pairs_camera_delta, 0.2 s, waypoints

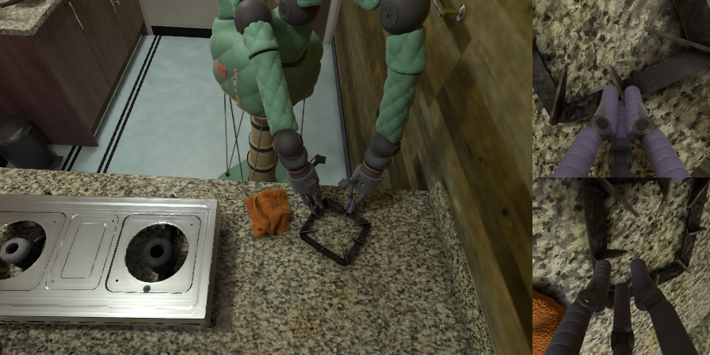R 151 86 964, 39 72 57, 91 -21 -35, 21. L 272 99 1011, -26 79 55, -82 -49 31, 8. Camera 1817, 3 -56 -83

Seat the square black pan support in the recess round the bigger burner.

R: position x=+1 y=+7 z=+9 rotation rx=-0.4 ry=+0.1 rz=+0.5 | L: position x=+0 y=+1 z=+0 rotation rx=+0.0 ry=-0.1 rz=+0.0 grip=-7
